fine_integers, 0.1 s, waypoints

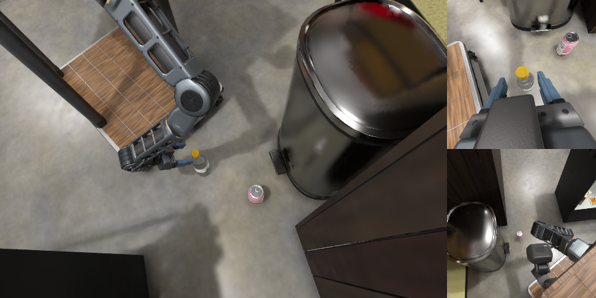R 549 -87 256, 23 69 -69, 95 -32 0, 66. Camera 993 -180 1217, -34 20 -92, 69 71 -10
54857,-8734,25638,-20524,-14720,-8847,6600

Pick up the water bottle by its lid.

56089,-5889,22971,-20527,-14718,-8843,5900
